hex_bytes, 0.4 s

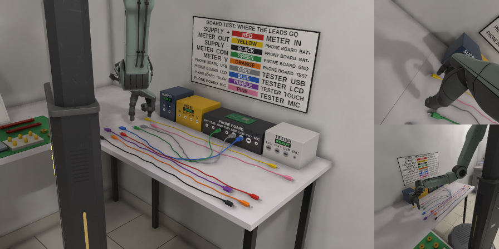R -193 608 1591, -6 100 -6, 68 9 73, 55, tips 20 5 149, 20 106 150, 8 52 90, -13 48 80. Base. Camera 643, 1 38 93, 100 -3 0

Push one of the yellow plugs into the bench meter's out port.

7588A57A37A68577D5BAF8108A971E81B744709800800800800800800800800800
